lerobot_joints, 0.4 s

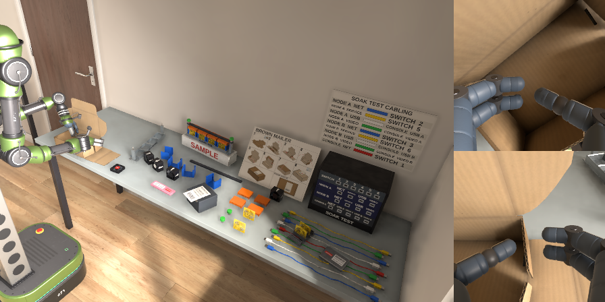R joints 2 -18 97 72 -56 23, 508 -121 74, 85 18 -49, 19 -98 -4, 28, tips 0 -23 129, 12 22 130, -12 22 131. L joints -18 1 99 36 -98 69, 474 31 74, 28 -7 -96, -61 -78 -12, 11, tips 0 14 129, 12 -14 130, -12 -14 130. Torso joints 708. Base. Camera -584 -1607 1143, 74 41 -54, 52 -85 7
{"right_j1.pos": 2.3, "right_j2.pos": -17.9, "right_j3.pos": 97.5, "right_j4.pos": 71.8, "right_j5.pos": -56.3, "right_j6.pos": 22.8, "right_grip.pos": 22, "right_thumb_x.pos": 0.0, "right_thumb_y.pos": -23.2, "right_thumb_z.pos": 129.1, "right_index_x.pos": 11.5, "right_index_y.pos": 21.8, "right_index_z.pos": 130.0, "right_middle_x.pos": -11.5, "right_middle_y.pos": 22.3, "right_middle_z.pos": 130.5, "left_j1.pos": -17.6, "left_j2.pos": 1.3, "left_j3.pos": 98.5, "left_j4.pos": 36.2, "left_j5.pos": -97.8, "left_j6.pos": 68.9, "left_grip.pos": 9, "left_thumb_x.pos": 0.0, "left_thumb_y.pos": 14.1, "left_thumb_z.pos": 128.9, "left_index_x.pos": 11.5, "left_index_y.pos": -13.7, "left_index_z.pos": 130.5, "left_middle_x.pos": -11.5, "left_middle_y.pos": -14.1, "left_middle_z.pos": 130.3, "t1.pos": 707.7, "forward.pos": 0.0, "left.pos": 0.0, "turn_left.pos": 0.0}

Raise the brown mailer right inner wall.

{"right_j1.pos": 15.5, "right_j2.pos": -6.6, "right_j3.pos": 101.1, "right_j4.pos": 52.7, "right_j5.pos": -90.9, "right_j6.pos": 61.6, "right_grip.pos": 33, "right_thumb_x.pos": 0.0, "right_thumb_y.pos": -30.3, "right_thumb_z.pos": 129.2, "right_index_x.pos": 11.5, "right_index_y.pos": 28.8, "right_index_z.pos": 131.0, "right_middle_x.pos": -11.5, "right_middle_y.pos": 28.8, "right_middle_z.pos": 130.2, "left_j1.pos": -18.6, "left_j2.pos": 3.6, "left_j3.pos": 86.5, "left_j4.pos": 34.4, "left_j5.pos": -93.2, "left_j6.pos": 62.3, "left_grip.pos": 10, "left_thumb_x.pos": 0.0, "left_thumb_y.pos": 14.7, "left_thumb_z.pos": 129.3, "left_index_x.pos": 11.5, "left_index_y.pos": -14.4, "left_index_z.pos": 130.9, "left_middle_x.pos": -11.5, "left_middle_y.pos": -14.4, "left_middle_z.pos": 130.6, "t1.pos": 707.7, "forward.pos": 0.0, "left.pos": -0.1, "turn_left.pos": 0.0}
